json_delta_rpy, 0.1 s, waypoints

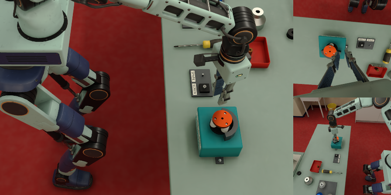R 552 -222 919, -1 0 -100, -36 93 0, 22. Base. Camera 337 -857 1891, 1 54 -84, 100 0 1

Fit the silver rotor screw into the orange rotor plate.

{"arm": {"position": {"x": -9.9, "y": 90.0, "z": -10.0}, "rotation": {"roll": 0.2, "pitch": 0.1, "yaw": 35.8}}, "base": {"forward": -0.4, "left": 0.2, "turn_left": 0.0}}
